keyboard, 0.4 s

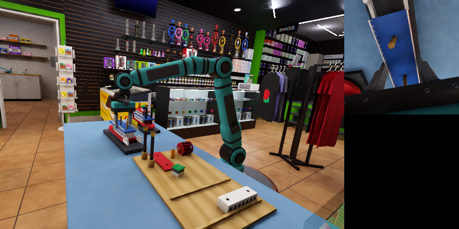R -233 256 857, -1 100 1, -80 0 -60, 59. Camera 344, 2 21 98, 100 -7 0

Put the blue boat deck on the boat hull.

> z16
